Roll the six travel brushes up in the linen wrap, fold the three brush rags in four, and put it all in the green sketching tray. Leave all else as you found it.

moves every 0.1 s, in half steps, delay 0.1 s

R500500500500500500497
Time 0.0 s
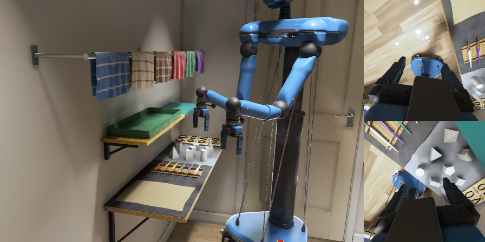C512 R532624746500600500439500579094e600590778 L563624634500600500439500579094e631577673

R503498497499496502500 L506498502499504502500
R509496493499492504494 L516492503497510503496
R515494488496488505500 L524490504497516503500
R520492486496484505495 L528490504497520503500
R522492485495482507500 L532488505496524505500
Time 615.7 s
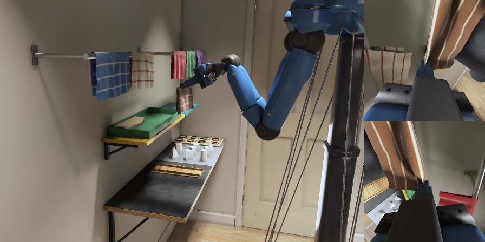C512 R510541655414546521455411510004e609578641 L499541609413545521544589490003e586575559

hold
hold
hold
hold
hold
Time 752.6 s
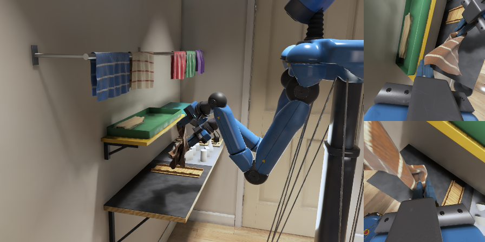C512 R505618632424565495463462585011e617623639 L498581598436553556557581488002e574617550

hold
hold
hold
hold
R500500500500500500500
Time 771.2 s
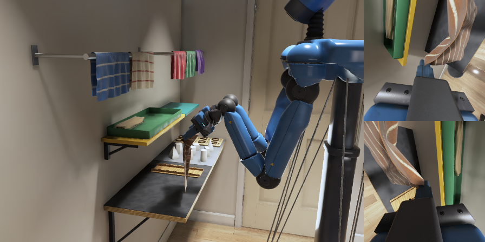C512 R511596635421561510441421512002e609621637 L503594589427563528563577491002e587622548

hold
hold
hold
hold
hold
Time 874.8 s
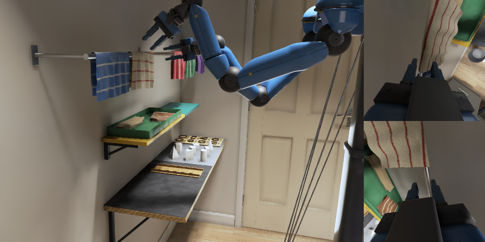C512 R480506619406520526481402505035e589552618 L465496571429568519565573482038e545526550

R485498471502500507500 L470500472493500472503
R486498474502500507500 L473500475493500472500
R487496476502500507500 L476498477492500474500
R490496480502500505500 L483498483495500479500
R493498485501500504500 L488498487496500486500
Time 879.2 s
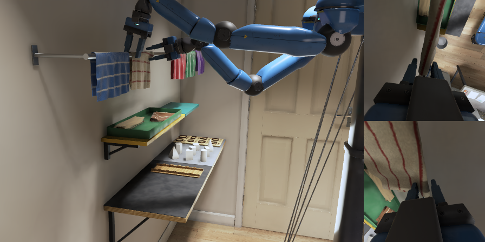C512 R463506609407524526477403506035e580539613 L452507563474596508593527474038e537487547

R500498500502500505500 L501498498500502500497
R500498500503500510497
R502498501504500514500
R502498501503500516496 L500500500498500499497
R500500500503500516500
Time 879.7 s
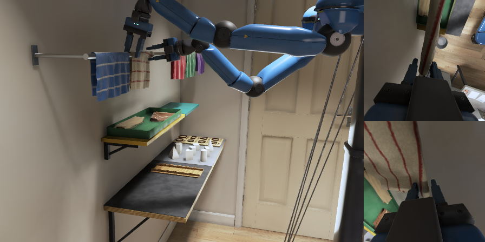C512 R463506610405517526483402504035e582541613 L452507563474596508593527474035e537487546

R500496500505500517500 L500498500499500502500
R503498499504500514500 L500498500
R503498499503500510500
R501500498502500505500
L502498501500500500497
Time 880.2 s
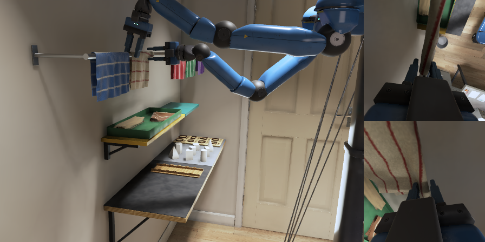C512 R463506609404504527496400501031e585545614 L451507563473596507592528473032e537487547

R502500501 L502498501500500500497
L500500500500500500497
L500500500
hold
hold
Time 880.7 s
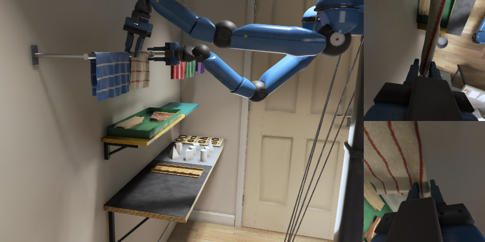C512 R463506609404503527497400501031e585546614 L451507563473596507592528473029e537487547

R500498500500500500496 L503500499500500500496
hold
L500498500500500500496
hold
R502500501500500500496 L500498500500500500496
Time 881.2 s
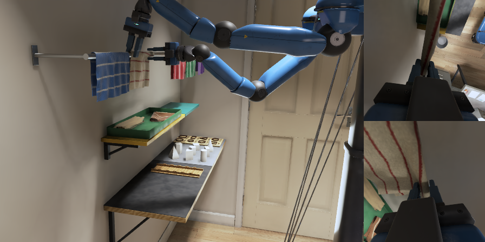C512 R463506609404503527497400501027e585545614 L451507563474596507592527473022e537487547

R500500500
R500498500500500500496 L499498502500500500496
hold
hold
hold
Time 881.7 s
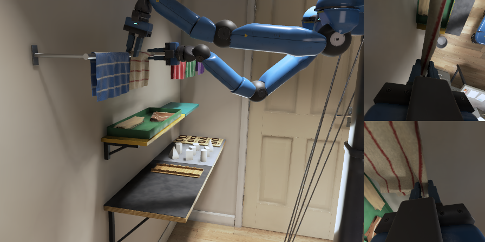C512 R463506609404504527496400501022e585546614 L452507563474596507593527474021e537486547

R500496500499500502496
hold
hold
hold
hold
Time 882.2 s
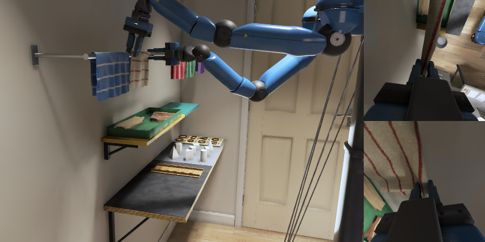C512 R463506609404504527497400501021e585546614 L452507563474596507593527474021e537486547

hold
hold
hold
hold
hold
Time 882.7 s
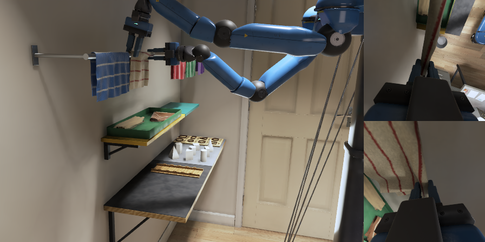C512 R463506609404504527497400501021e585546614 L452507563474596507593527474021e537486547

R500496500500500500510
R500496500500500500507
hold
hold
hold
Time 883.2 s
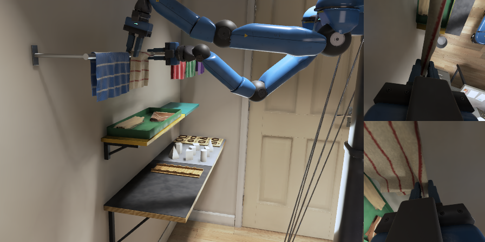C512 R463506609404504527496400501022e585545614 L452507563474596507593527474021e537486547

hold
hold
R499504502
R499506502
hold
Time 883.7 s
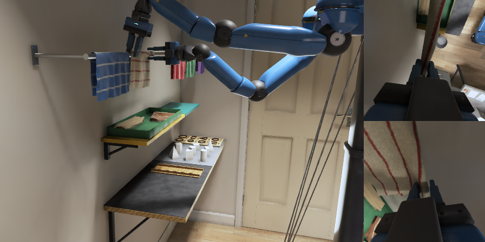C512 R463506609404504527497400501029e585545614 L452507563474596507593527474021e537486547

R502504501
hold
R500500500
hold
hold
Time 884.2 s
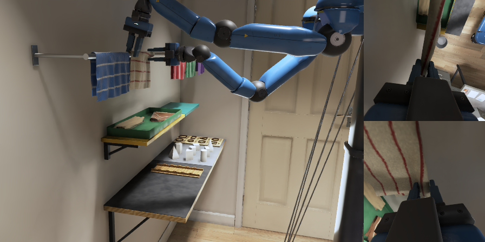C512 R463507609404504527497400501028e585546614 L452507563474596507593527474021e537486547

hold
hold
hold
hold
hold
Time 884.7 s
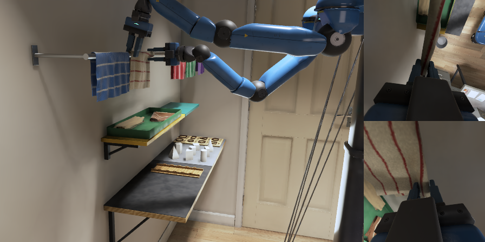C512 R463507609404504527496400501028e585546614 L452507563474596507593527474021e537486547

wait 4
R499502502
hold
R502504501
hold
R497502501500500500497
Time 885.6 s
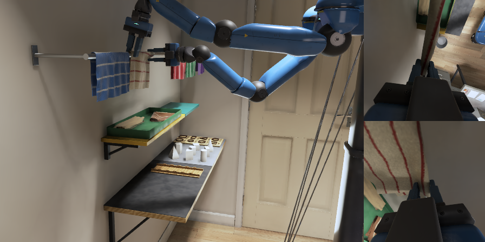C512 R463507609404504527497400501029e585546614 L452507563474596507593527474021e537486547

R495500502500500500509
R495500502
R492502504
R492502504
R495502502
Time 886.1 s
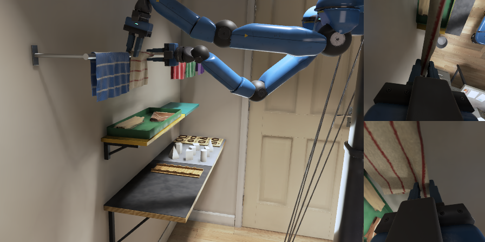C512 R462507610404503527497400501028e585545614 L452507563474596507593527474021e537486547

R497500503
hold
hold
hold
hold
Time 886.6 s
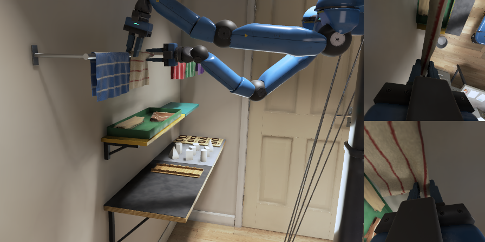C512 R461507610404503527497400501028e584545614 L452507563474596507593527474021e537486547

hold
hold
R499502502
hold
hold
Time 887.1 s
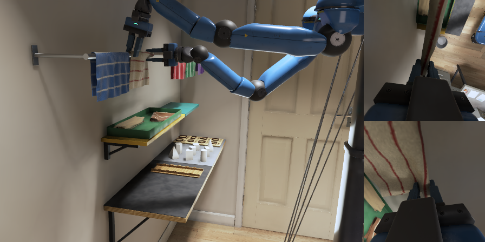C512 R461507610404503527497400501028e584545614 L452507563474596507593527474021e537486547

hold
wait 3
R499500502500500500496
hold
R499498502
hold
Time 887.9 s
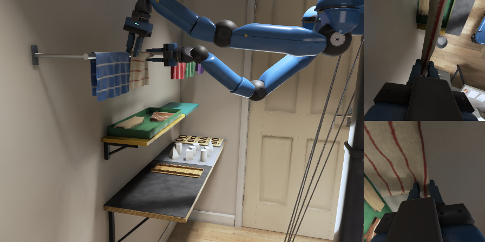C512 R461507610404503527497400501026e584545614 L452507563474596507593527474021e537486547

R499500502500500500496
R499498502
R499500502498500499496
hold
hold
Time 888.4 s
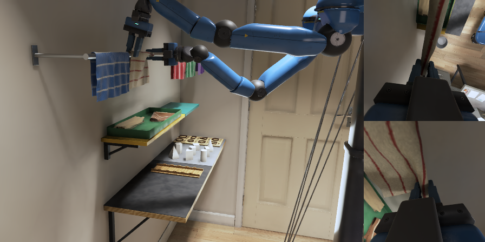C512 R461507610404503527497400501022e584545614 L452507563474596507593527474021e537486547

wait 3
R502500501
R504500499
R506500500
R506502500500500500496
R506502500
R504502499
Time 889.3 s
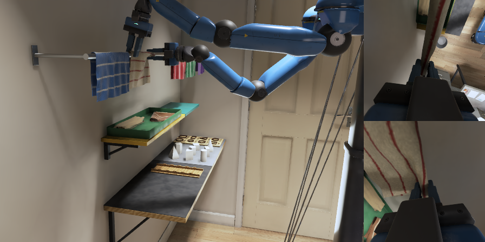C512 R462507610404503527497400501021e585545614 L452507563474596507593527474021e537486547

R504502499 L500496500
R507502498 L500494500
R507502498 L500492500
R507502498 L502490501
R509502499 L502490501
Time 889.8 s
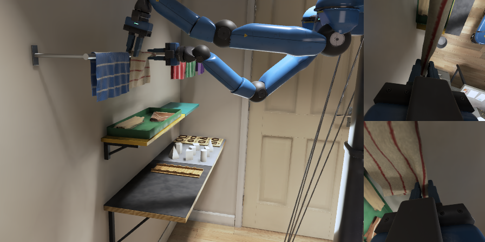C512 R463506610404503527497400501021e585546614 L452507563474596507593527474021e537486547

R507502498
R505502498 L500496500499500502496
R505502498 L500498500
L500498500500500500496
R505502498
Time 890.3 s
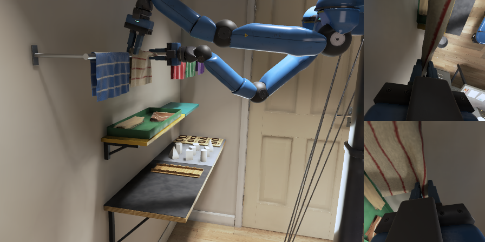C512 R465506609404503527497400501021e586547614 L452505563473596507592528474017e537486547

L500496500
R503502499501500498496 L500498500500500500497
R500502500 L500498500
R500500500500500500496 L497498501500500500497
R503500499
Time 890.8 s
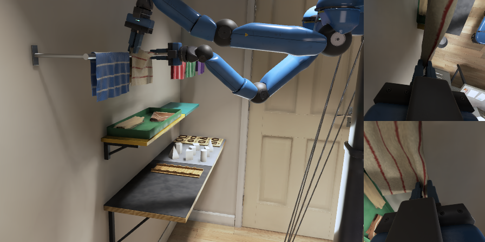C512 R466506609404503527497400500018e587547614 L453504563473596507592528474011e537485547

L500498500
R503500499498500499496 L500498500
R503500499 L500496500500500500497
R504500499500500500497 L500494500
R507498498 L501494498
